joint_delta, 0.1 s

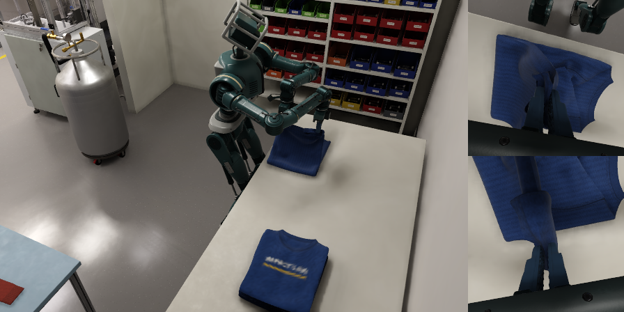R joints 80 22 -73 86 79 -103 61, 498 -78 1010, -1 -1 -100, 0 100 -1, 8. L joints 83 2 -81 105 86 -100 102, 316 -73 1012, -1 0 -100, 0 100 0, 7. Torso joints 430. Base. Camera 807 -1719 2156, -34 70 -63, 91 42 -3

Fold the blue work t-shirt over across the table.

R499493496495495501502499 L495508499509494505501497 B500500500
